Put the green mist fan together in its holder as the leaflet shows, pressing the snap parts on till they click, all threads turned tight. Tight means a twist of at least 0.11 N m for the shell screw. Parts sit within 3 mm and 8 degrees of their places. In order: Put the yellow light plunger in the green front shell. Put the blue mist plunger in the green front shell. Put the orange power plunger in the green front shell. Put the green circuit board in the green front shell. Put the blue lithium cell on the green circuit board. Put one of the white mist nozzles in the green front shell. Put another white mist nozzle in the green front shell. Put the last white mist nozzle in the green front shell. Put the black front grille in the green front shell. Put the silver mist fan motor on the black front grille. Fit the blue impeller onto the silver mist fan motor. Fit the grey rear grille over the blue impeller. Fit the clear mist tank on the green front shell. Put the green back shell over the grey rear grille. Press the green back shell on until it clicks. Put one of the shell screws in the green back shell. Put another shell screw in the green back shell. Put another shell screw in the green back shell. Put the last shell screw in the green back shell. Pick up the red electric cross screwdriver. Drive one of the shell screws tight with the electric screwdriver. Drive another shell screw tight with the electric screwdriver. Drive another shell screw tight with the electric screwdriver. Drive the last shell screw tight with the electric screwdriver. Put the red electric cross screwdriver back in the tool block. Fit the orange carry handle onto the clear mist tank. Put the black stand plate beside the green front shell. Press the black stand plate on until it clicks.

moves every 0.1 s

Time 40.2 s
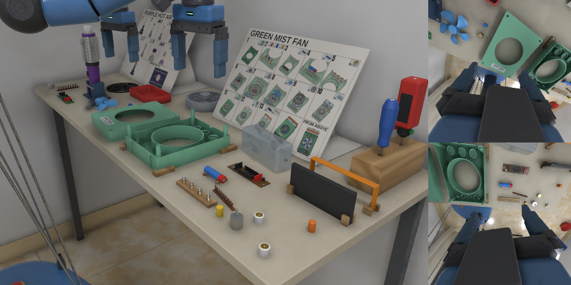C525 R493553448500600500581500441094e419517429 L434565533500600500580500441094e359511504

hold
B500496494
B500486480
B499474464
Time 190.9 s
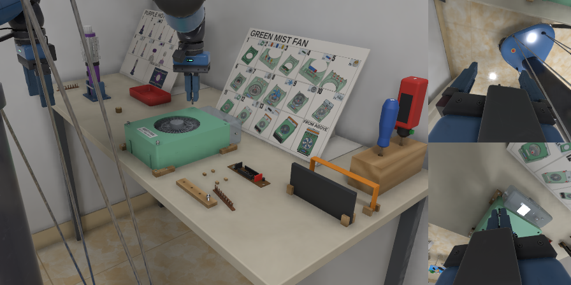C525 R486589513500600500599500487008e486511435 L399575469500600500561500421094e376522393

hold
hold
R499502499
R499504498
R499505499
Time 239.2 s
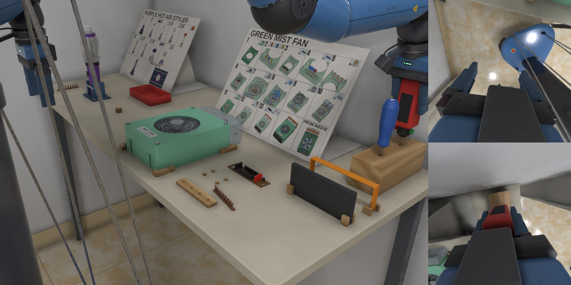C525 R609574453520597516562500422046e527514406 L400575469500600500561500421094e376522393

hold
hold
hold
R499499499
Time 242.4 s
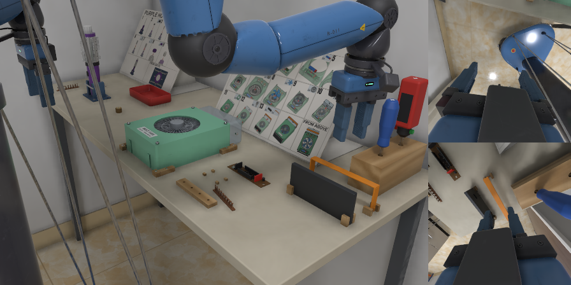C525 R568581426498600504593501537036e497526389 L399575469500600500561500421094e376522393

R498529498498482498500
R499528498498484498500
R499524499498486498500
R500518500498489499500
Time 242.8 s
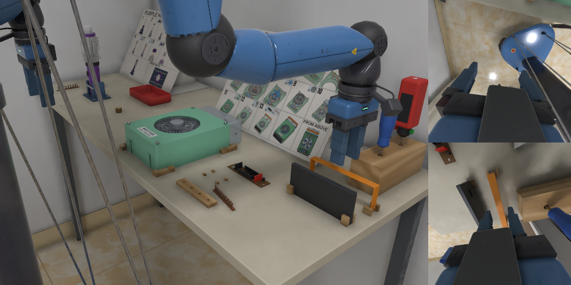C525 R567593426499600500581500558036e497526389 L399575469500600500561500421094e376522393

R500510499499494499500
hold
hold
R499500500500500500500
hold
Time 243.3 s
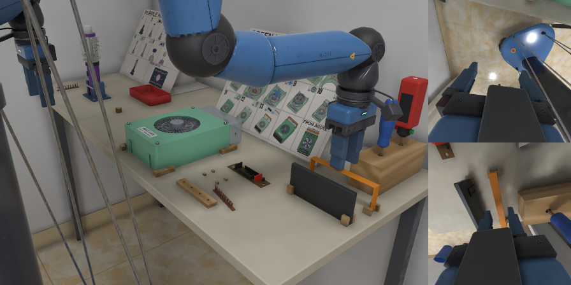C525 R567595426500600500579500561036e496526389 L399575469500600500561500421094e376522393

hold
R501510501
R501520501
R500516501
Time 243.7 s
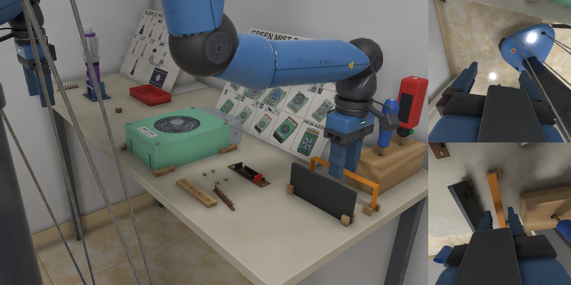C525 R567600426500600500579500561036e497526390 L399575469500600500561500421094e376522393

R500506501
R500501500
R500500500
R500500500500499500471
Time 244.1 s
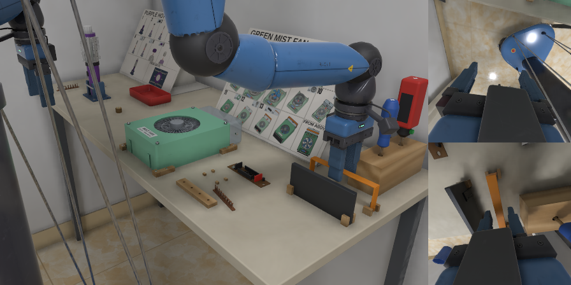C525 R567601426500600500579500561036e498526390 L399575469500600500561500421094e376522393

hold
hold
hold
hold
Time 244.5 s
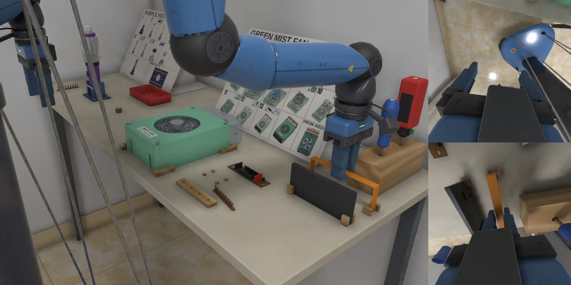C525 R567601426500600500579500561016e498526390 L399575469500600500561500421094e376522393

hold
hold
hold
R500498500
R500489500
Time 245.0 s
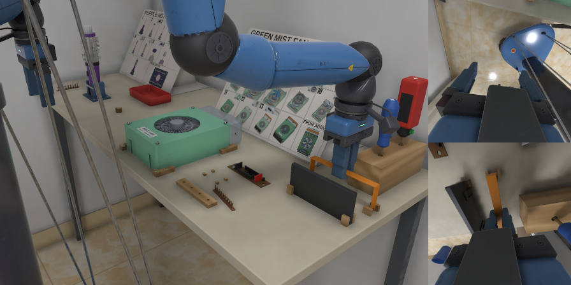C525 R567600426500600500579500561015e498526390 L399575469500600500561500421094e376522393

R499479501
R494479506
R488484514
R480486524
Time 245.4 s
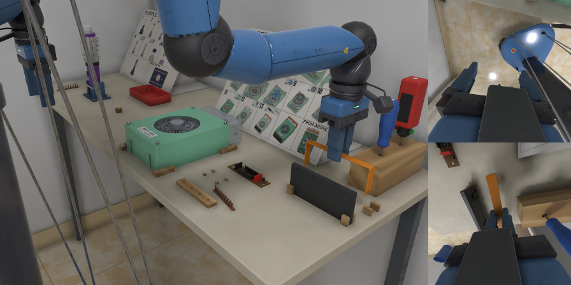C525 R564592431500600500579500561015e496526390 L399575469500600500561500421094e376522393

R473485533500501501500
R470485538
R469485539
R468485540
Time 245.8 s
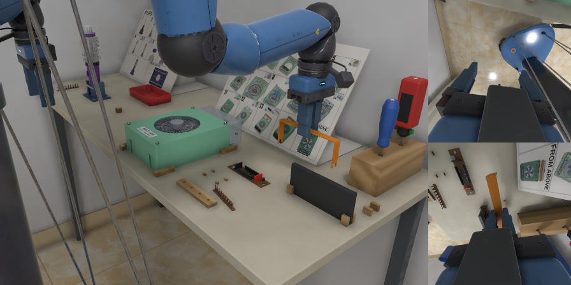C525 R550585447500600499579500561015e493527391 L399575469500600500561500421094e376522393

R467486540
R467486541
R467487541
R468488541
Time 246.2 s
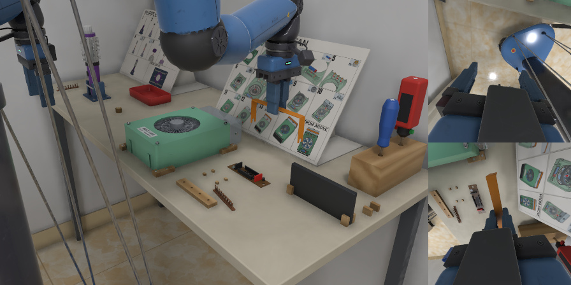C525 R535579465500600499579500561015e494526396 L399575469500600500561500421094e376522393

R467489540
R467491541
R467494541
R467499541
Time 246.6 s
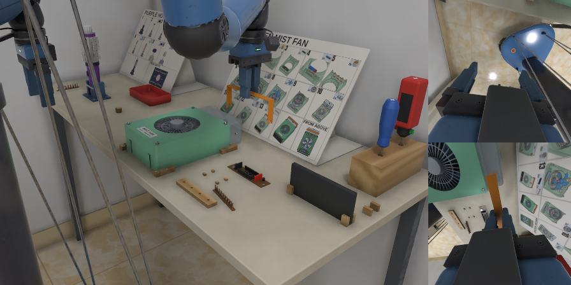C525 R521576483500600499579500561015e494524407 L399575469500600500561500421094e376522393

R467503541
R468505540
R470506537
R477507528501501500500
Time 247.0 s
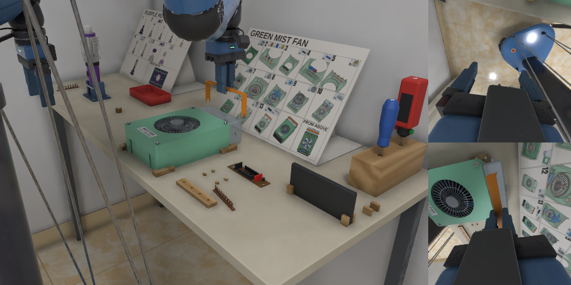C525 R507579500500600499580501561015e493519420 L399575469500600500561500421094e376522393

R486508518
R494505508
R498501502
hold
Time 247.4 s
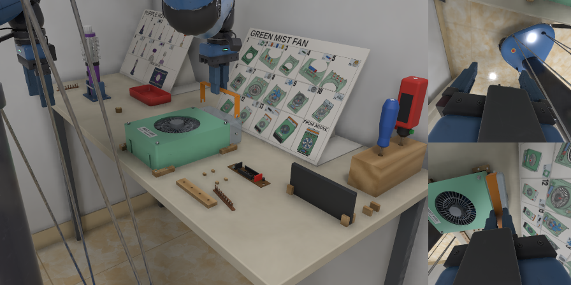C525 R504581503500600500580500560015e492517424 L399575469500600500561500421094e376522393

hold
hold
hold
R501502500
R501505500500499500500
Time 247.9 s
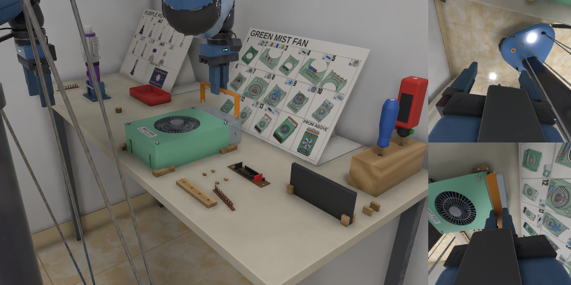C525 R504581503500600500580500560015e492517424 L399575469500600500561500421094e376522393

R500506500
R500506500
R500506500
R500506500
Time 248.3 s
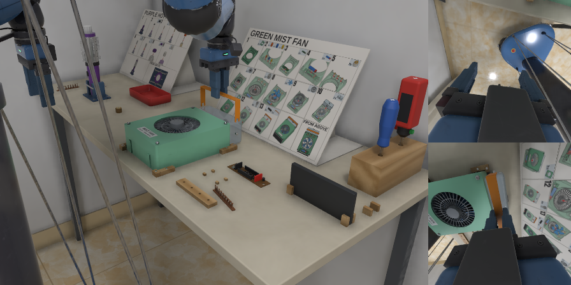C525 R504584503500600500579500561015e492517425 L399575469500600500561500421094e376522393

R500504500
hold
R500500500
hold
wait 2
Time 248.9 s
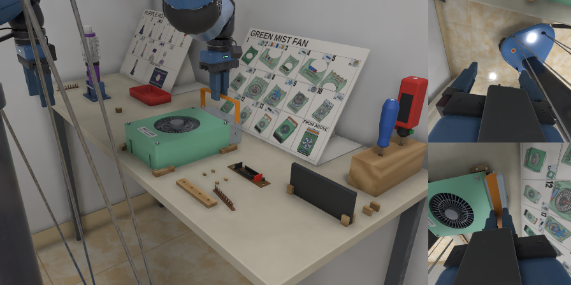C525 R504585503500600500579500561015e492517425 L399575469500600500561500421094e376522393

R500512500
R500523500
R500521499
R500513500
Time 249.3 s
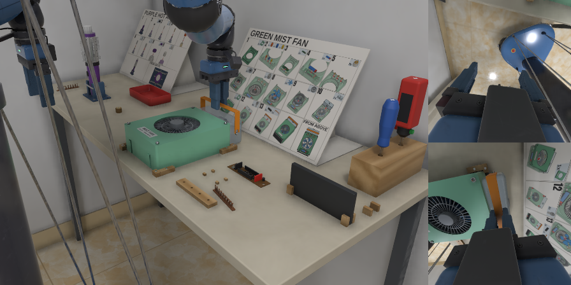C525 R504592503500600500579500561015e492516426 L399575469500600500561500421094e376522393

R500507500
hold
hold
hold
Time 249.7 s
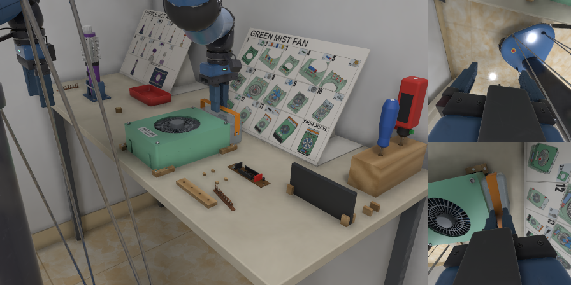C525 R504593503500600500580500561015e492516427 L399575469500600500561500421094e376522393

R500507499
R500511499
R500513499
hold
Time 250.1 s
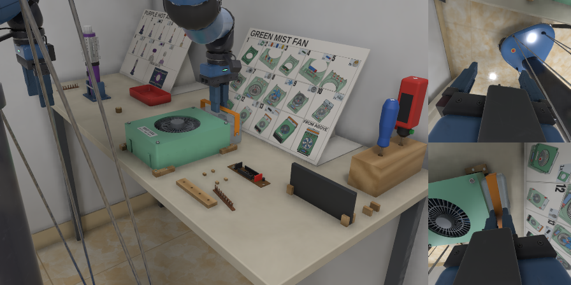C525 R504594503500600500580500561015e492516427 L399574468500600500561500421094e376522393

R500513499
R500512499
R500507499
R500503499
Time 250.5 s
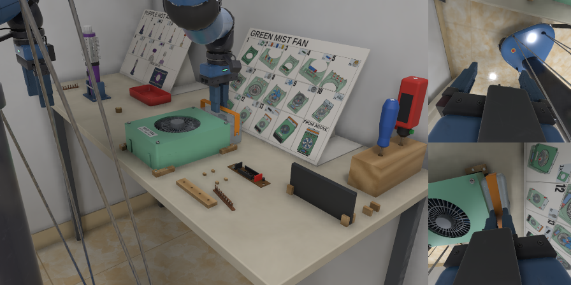C525 R504594503500600501580499561015e492516427 L399575469500600500561500421094e376522393

R500502499
R500501499
hold
hold
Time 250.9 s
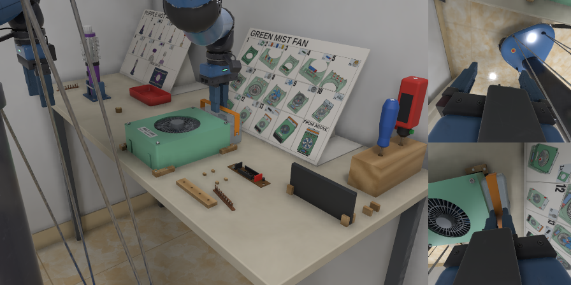C525 R504594503500600501579500561015e492516426 L399575469500600500561500421094e376522393

R500502499499500500515
hold
hold
hold
hold
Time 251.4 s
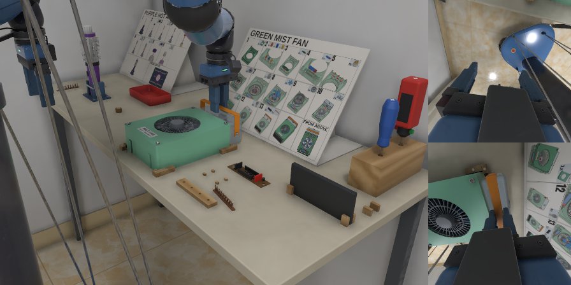C525 R504594503500600500580500561025e492516426 L399575469500600500561500421094e376522393

hold
R500497501
R500488500
R500479499
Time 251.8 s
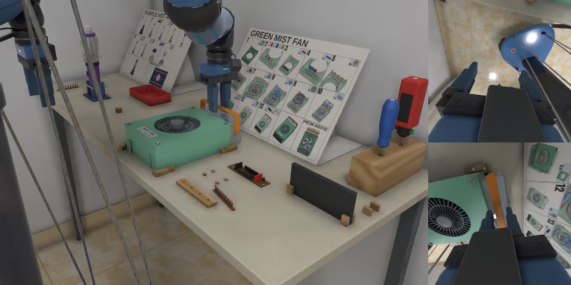C525 R504592503500600500580500561030e492516426 L399575469500600500561500421094e376522393

R503480494
R508486486
R515492473
R521495462
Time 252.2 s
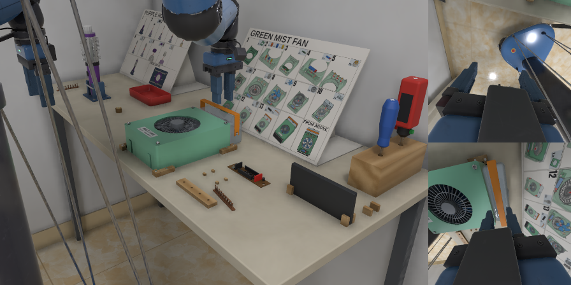C525 R508585497500600500580500561030e492520419 L399575469500600500561500421094e376522393

R525498456
R526500453
R526501452
R526502453
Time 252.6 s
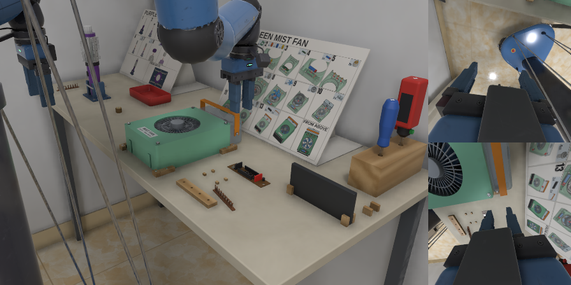C525 R519585477500600500579500561030e492525401 L399574469500600500561500421094e376522393

R526503454
R527503453
R527503453
R526504453
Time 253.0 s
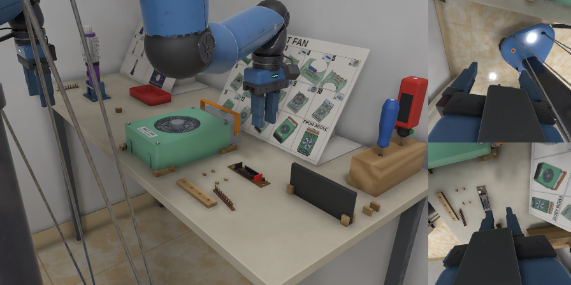C525 R531586456500600500579500561030e488527388 L399575469500600500561500421094e376522393

R526504453
R526505453
R527505453
R527505453
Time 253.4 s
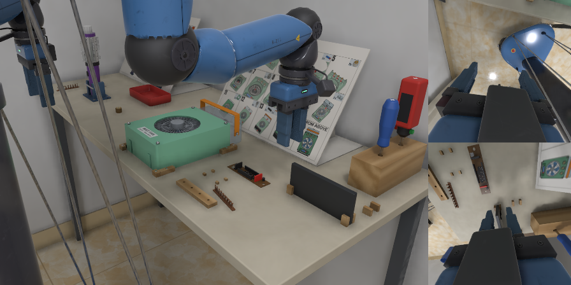C525 R543588435500600500579500561030e483527382 L399575469500600500561500421094e376522393

R526507455
R524508459
R518509469
R512509480
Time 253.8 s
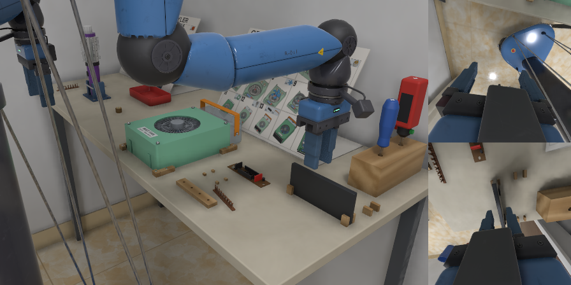C525 R552591418500600501580500561030e481527382 L399575469500600500561500421094e376522393

R506506490
hold
hold
hold
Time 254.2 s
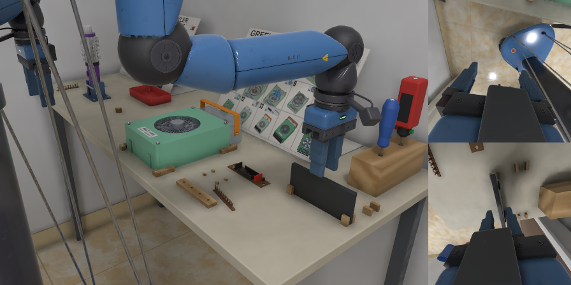C525 R554592415500600500579500561030e482527382 L399575469500600500561500421094e376522393

R500508501
R500516502
R500513501
R501505500
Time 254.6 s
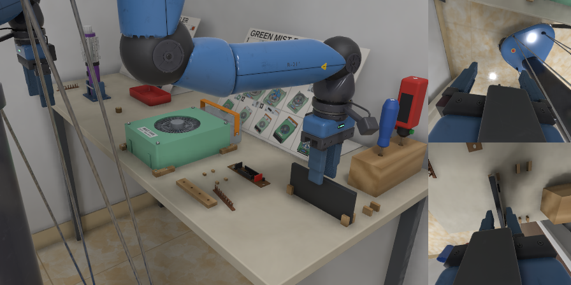C525 R554597416500600500580500561030e482527382 L399575469500600500561500421094e376522393

R500501500
hold
R500500500500500500470
hold
hold
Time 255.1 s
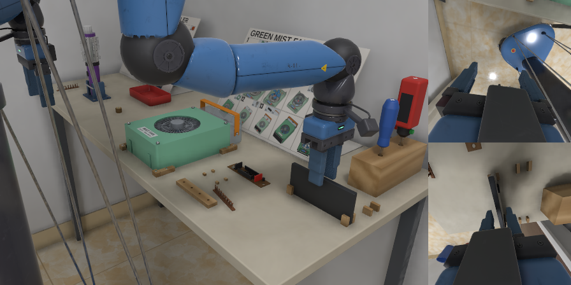C525 R554598416500600500580500561030e482527382 L399575469500600500561500421094e376522393

hold
hold
hold
hold
